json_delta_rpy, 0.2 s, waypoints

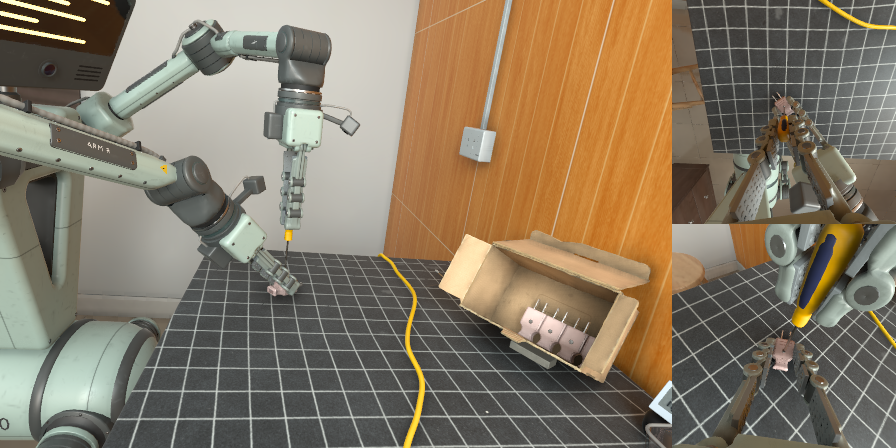R 527 -135 25, 54 46 -71, 65 -76 0, 28. L 536 -129 132, 0 -1 -100, 27 -96 1, 14. Camera 524 -764 314, 13 95 -29, 99 -10 10

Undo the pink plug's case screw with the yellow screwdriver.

{"right": {"position": {"x": 0.3, "y": 0.0, "z": -0.9}, "rotation": {"roll": 0.1, "pitch": 0.1, "yaw": 0.0}, "grip": 0.00}, "left": {"position": {"x": -1.1, "y": 0.9, "z": -5.0}, "rotation": {"roll": 0.5, "pitch": -0.1, "yaw": 30.0}, "grip": 0.00}}
